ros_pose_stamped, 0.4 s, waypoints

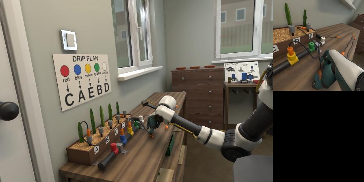R 584 -409 22, 33 19 -92, 51 -86 0, 29, tips 16 17 107, 16 78 108, 7 44 74, -10 41 66, -22 39 60. Base. Camera 219 345 409, 48 -86 -18, -88 -47 -8
pose: {position: {x: 0.5840, y: -0.4092, z: 0.0221}, orientation: {x: -0.945, y: -0.261, z: -0.190, w: 0.051}}
gripper: {position: 0.0294}
thumb: {thumb_x: 0.0163, thumb_y: 0.0166, thumb_z: 0.1067}
index: {index_x: 0.0158, index_y: 0.0780, index_z: 0.1079}
middle: {middle_x: 0.0065, middle_y: 0.0438, middle_z: 0.0738}
ring: {ring_x: -0.0100, ring_y: 0.0406, ring_z: 0.0658}
little: {little_x: -0.0216, little_y: 0.0394, little_z: 0.0597}
base: {forward: 0.0000, left: 0.0000, turn_left: 0.000}

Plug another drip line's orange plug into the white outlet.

pose: {position: {x: 0.5832, y: -0.4075, z: 0.0271}, orientation: {x: -0.945, y: -0.261, z: -0.189, w: 0.051}}
thumb: {thumb_x: 0.0162, thumb_y: 0.0164, thumb_z: 0.1067}
index: {index_x: 0.0156, index_y: 0.0778, index_z: 0.1079}
ring: {ring_x: -0.0100, ring_y: 0.0406, ring_z: 0.0660}
little: {little_x: -0.0214, little_y: 0.0394, little_z: 0.0597}
base: {forward: 0.0000, left: 0.0001, turn_left: 0.000}
